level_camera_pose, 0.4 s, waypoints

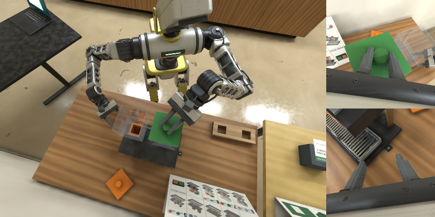R -269 815 257, 45 71 -55, -77 0 -63, 62. L 11 508 141, -61 62 -49, -63 -1 77, 29. Base. Camera 933, 0 92 39, 100 1 0
R433704314545571445423500437062 L503627285439562451437499577029 B500500500

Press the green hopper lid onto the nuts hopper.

R433704314544571445423499437062 L503632285439562450436499577018
